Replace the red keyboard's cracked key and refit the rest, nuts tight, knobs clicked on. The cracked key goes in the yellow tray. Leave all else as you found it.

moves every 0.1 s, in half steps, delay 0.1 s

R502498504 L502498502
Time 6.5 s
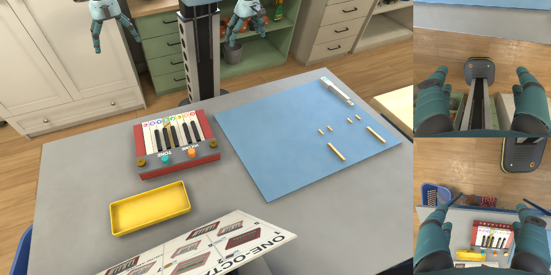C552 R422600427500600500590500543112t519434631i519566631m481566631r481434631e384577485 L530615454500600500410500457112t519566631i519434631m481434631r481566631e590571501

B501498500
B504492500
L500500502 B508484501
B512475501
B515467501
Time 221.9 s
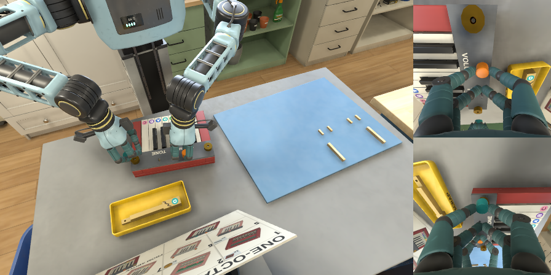C552 R442635341520598504482500598015t519485631i519516631m481505629r481495629e361568367 L474643345480598496519500402019t518518630i519483630m481492627r481507627e513585419

Lt500510501i500491501m500487503r500514503
L502478506t500505501i500494501m500487503r500514503
L504454506m500491503r500510503
L517440517m500494501
L539444534m500496501
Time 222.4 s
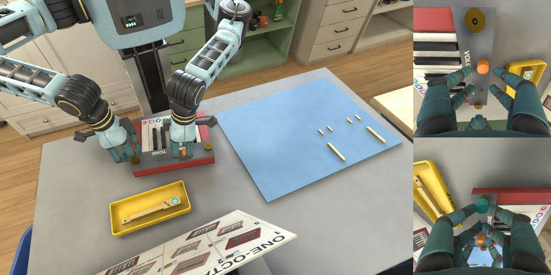C552 R442634341520598504482500598015t519485631i519516631m481505629r481495629e360568367 L474638346480598496519500402035t518526631i519475631m481478630r481522631e515583419

R510500504 L568454559r500502500
R526500505 L597462582
R546500508 L616466597
R564500509 L624468605
R574504509 L616472599
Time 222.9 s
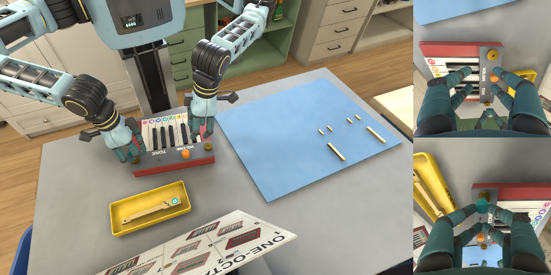C552 R446635342520598504482500598015t519485631i519516631m481505629r481495629e363568366 L490629359480598495519499402035t518525631i519475631m481475631r481525631e534580429

R576506509 L596476584
R570510509 L569484561
R558510506 L539490534
R540510506 L515496515
hold
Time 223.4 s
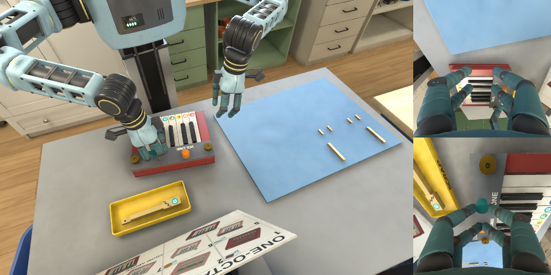C552 R461636343519598504482499598015t519485631i519516631m481505629r481495629e376568362 L507625373479598495519499402035t518525631i519475631m481475631r481525631e549579445

hold
hold
R500498502
hold
hold
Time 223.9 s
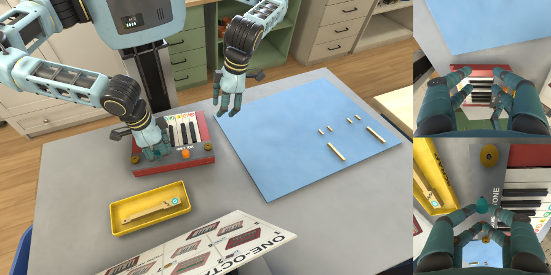C552 R462637343520598504482500598015t519485631i519516631m481505629r481495629e379569362 L507625373479598496519500402035t518525631i519475631m481475631r481525631e549579445

hold
L498500502
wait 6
R498506502
R498514502
R498520502
R500520502
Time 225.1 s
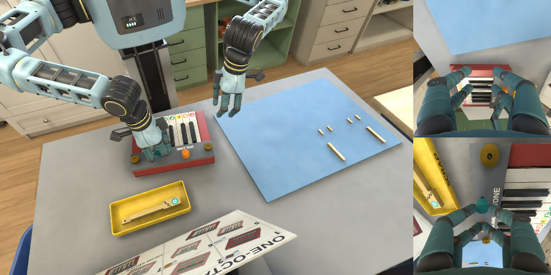C552 R462638343520598504482500598015t519485631i519516631m481505629r481495629e379569362 L507626373479598496519500402035t518525631i519475631m481475631r481525631e549579445

R500514504
hold
hold
hold
hold
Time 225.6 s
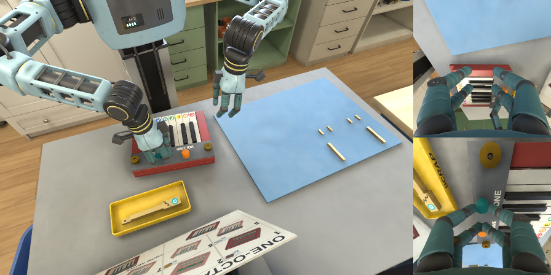C552 R462641343520598504482500598015t519485631i519516631m481505629r481495629e379570362 L507626373479598496519500402035t518525631i519475631m481475631r481525631e549579445

hold
Rt500515494i501474487m500482490r500518490
R498500502r500518489
R498502502m500482489
R498504502
R500510502
R500516502
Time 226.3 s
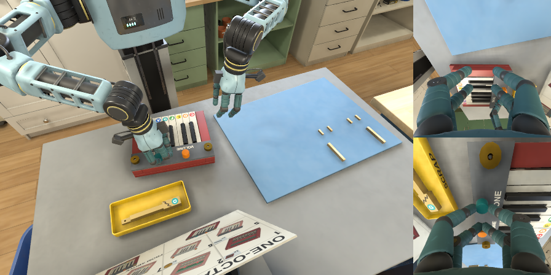C552 R462641343520598504482500598015t519485631i519516631m481505628r481495629e379570362 L507626373479598496519500402035t518525631i519475631m481475631r481525631e549579445

R500522502
R498524502
R498524502t500516494i501473486m500481489r500519489
Rt500518493i501473486m500480488r500520488
Rt500521491i500471485m500478486r500522486
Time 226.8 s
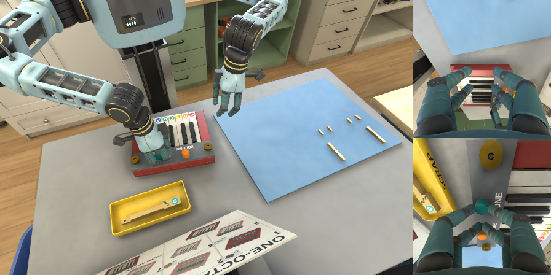C552 R462643343520598503482500598015t519484630i519515630m481505628r481495629e380571362 L507625373479598496519500402035t518525631i519475631m481475631r481525631e549579445

R498520502t500521490i500471484m500477485r500523485 L498500498
Ri500470484
Ri500471485
R500510502t500511496i500484494m500488494r500512494
R500502502t500501500i500501500m500501500r500499500
R500498500t500498500i500503500m500502500r500498500
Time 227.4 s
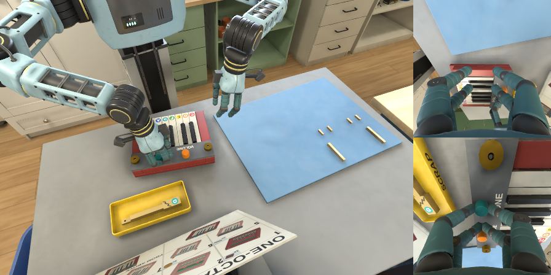C552 R462644343519598503482500598015t519484630i519515630m481505628r481495629e380572362 L506625373479598496519500402035t518525631i519475631m481475631r481525631e549579445

Rt500496500i500504500m500504500r500496500
R498496502t500490500i500509501m500514501r500486501 L500498502
Ri500511501m500515502r500485502
R498480504t500496501i500511501m500514502r500486502
R496454504i500503501r500492501
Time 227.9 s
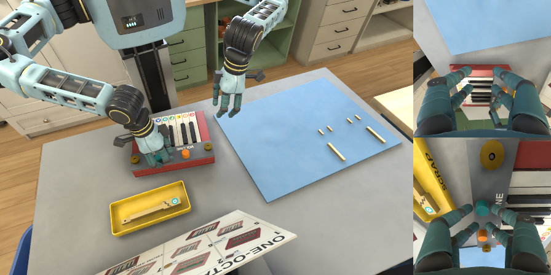C552 R462643343520598504482500598032t519475631i519523630m481516630r481484630e380572362 L507626373479598496519500402035t518525631i519475631m481475631r481525631e549579445

R480440509t500501500i500499500m500505500
R451442518i500497500m500503500r500498500e450472510
R415454530e413476520
R382460541r500499500e382480535
R360464548
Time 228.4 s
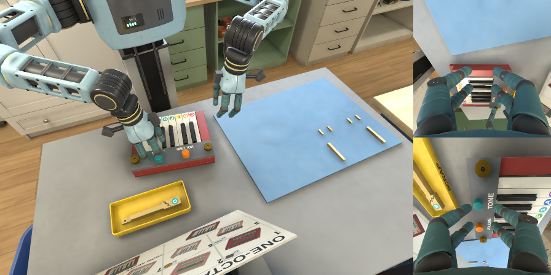C552 R456634345520598503482500598035t519475631i519526631m481525631r481476631e371567363 L507626373479598496519500402035t518525631i519475631m481475631r481525631e549579445

R350464552
R360470550
R382474545
R417482532
R453490518
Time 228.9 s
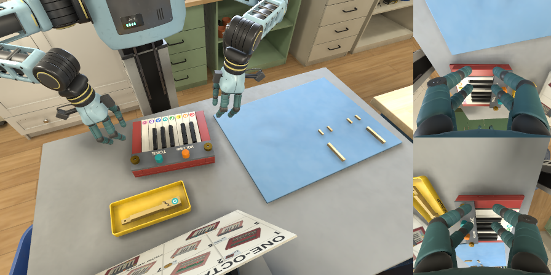C552 R427627354521598503482501598034t519475631i519525631m481525631r481475631e343568377 L506625373479598496519500402035t518525631i519475631m481475631r481525631e549579445

hold
hold
hold
hold
hold
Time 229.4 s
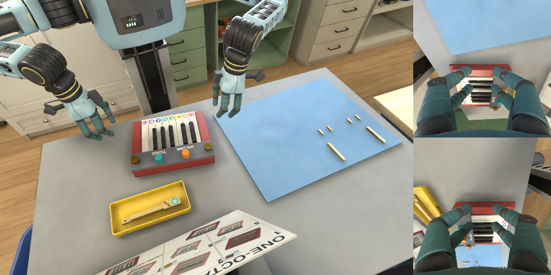C552 R422626356520598504482500598034t519475631i519525631m481525631r481475631e339569381 L506626373479598496519500402035t518525631i519475631m481475631r481525631e549579445

hold
hold
hold
hold
hold
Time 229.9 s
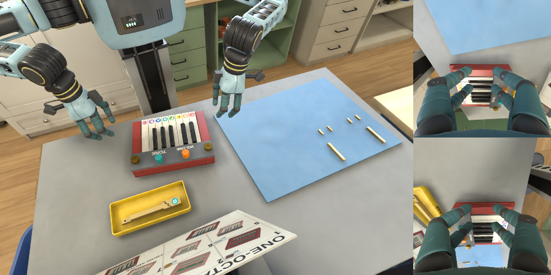C552 R422626356520598504482500598034t519475631i519525631m481525631r481475631e339569381 L506625373479598496519500402035t518525631i519475631m481475631r481525631e549579445

hold
hold
hold
hold
hold
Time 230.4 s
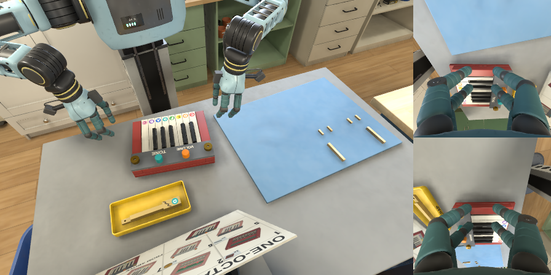C552 R422626356520598504482500598034t519475631i519525631m481525631r481475631e339569381 L506625373479598496519500402035t518525631i519475631m481475631r481525631e549579445

done
